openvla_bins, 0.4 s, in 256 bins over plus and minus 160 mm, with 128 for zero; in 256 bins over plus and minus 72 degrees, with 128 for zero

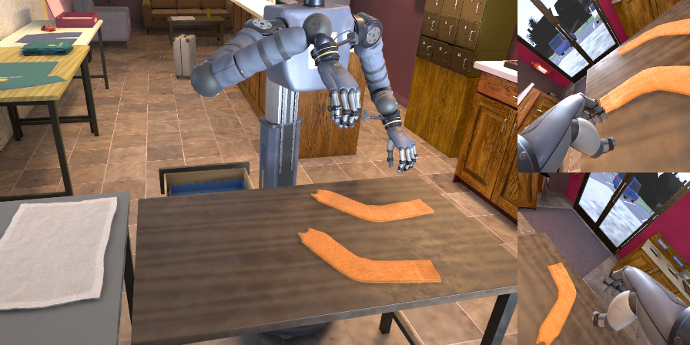R 201 -132 1049, -2 89 46, 51 40 -76, 44, tips 15 17 124, 21 77 125, 4 77 125, -12 77 122, -27 79 109. L 483 -22 1516, 1 92 38, -38 -35 86, 36, tips 15 -21 125, 21 -72 125, 4 -73 125, -12 -73 122, -27 -75 109. Base. Camera 885, 2 -89 -46

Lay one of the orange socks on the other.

128 128 128 128 128 128 116 128 128 128 128 128 128 128 128 128 128 128 128 128 128 128 128 128 128 128 128 128 95 128 128 128 128 128 128 128 128 128 128 128 128 128 128 128 181 127 127
